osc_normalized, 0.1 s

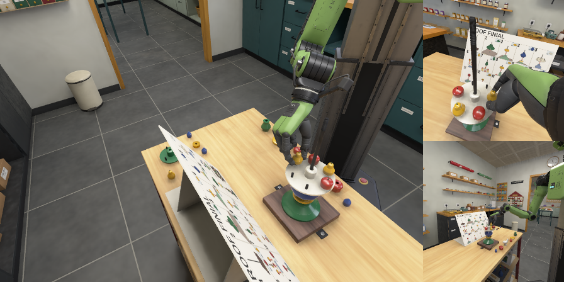R 524 -246 951, 29 29 -91, 71 -71 0, 10, tips 16 29 124, 15 64 126, 6 44 66, -10 42 59. Camera 975 -286 1403, -68 -28 -67, -31 95 -8

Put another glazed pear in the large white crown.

[-0.002, -0.001, -0.024, 0.000, 0.000, 0.000, 1.00, 0.000, 0.000, 0.000, 0.000, 0.000, 0.000, 0.000, 0.000, 0.000, 0.000, 0.000, 0.000]
